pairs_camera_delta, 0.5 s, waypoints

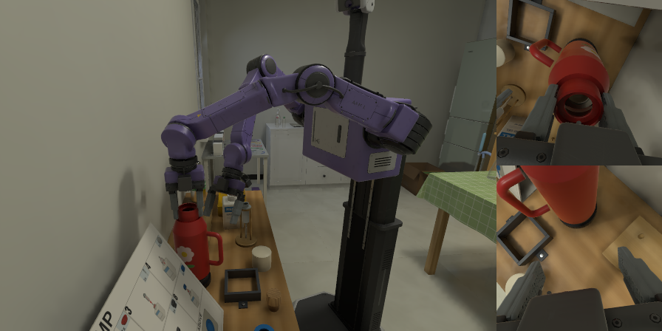R -89 161 842, -26 95 -17, -86 -15 49, 94. L -160 123 708, 1 95 31, -98 8 -19, 53. Base. Camera 564, -1 -95 -31

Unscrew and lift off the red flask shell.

R: position x=+1 y=+0 z=+0 rotation rx=-0.3 ry=-0.1 rz=+0.0 | L: position x=-1 y=-111 z=-36 rotation rx=+0.0 ry=+0.0 rz=+0.1 grip=-10 | base forward=+0 left=+0 turn_left=+0.0
